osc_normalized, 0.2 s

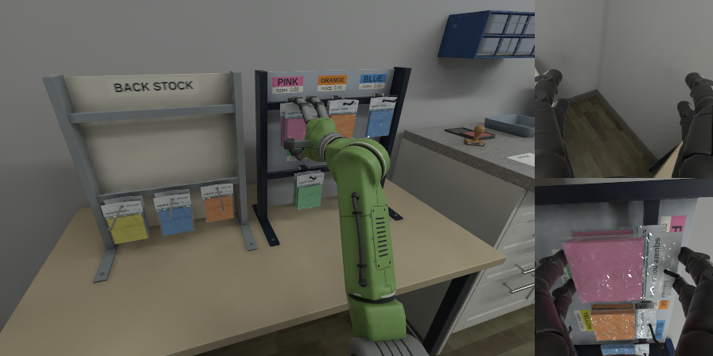R 749 -146 330, 98 20 0, 0 -2 100, 112, tips 18 -64 147, 18 64 148, -18 65 147, -18 -63 147. L 324 587 371, 52 83 -20, 85 -48 21, 126, tips 18 74 147, 18 -74 147, -18 -74 147, -18 74 147. Base. Head -5 27. Camera 124 -7 509, 89 -8 -46, -9 -100 0

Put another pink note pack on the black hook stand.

[0.089, 0.023, -0.016, 0.000, 0.000, 0.000, -0.54, 0.000, 0.000, 0.000, 0.000, 0.000, 0.000, 0.000, 0.000, 0.000, 0.000, 0.000, 0.000, 0.000, 0.000, 0.000, 0.000, 0.000, 0.000, -1.00, 0.000, 0.000, 0.000, 0.000, 0.000, 0.000, 0.000, 0.000, 0.000, 0.000, 0.000, 0.000, 0.000, 0.000, 0.000, 0.000, 0.000]
